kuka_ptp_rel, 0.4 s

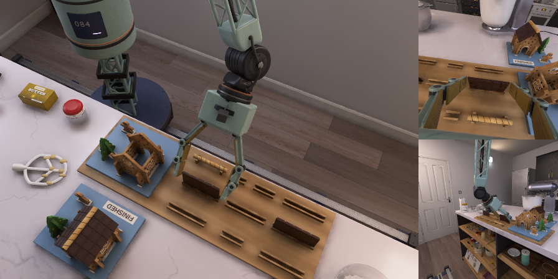R joints -42 56 99 -80 43 143, 831 419 55, 60 -36 -71, -52 -86 0, 130. Torso joints 258. Base. Camera 1246 427 892, -55 2 -84, 4 100 0

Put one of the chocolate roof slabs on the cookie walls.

PTP_REL {A1 -0.01, A2 0.06, A3 -0.18, A4 0.36, A5 0.08, A6 -0.19}
GRIP(108.4)
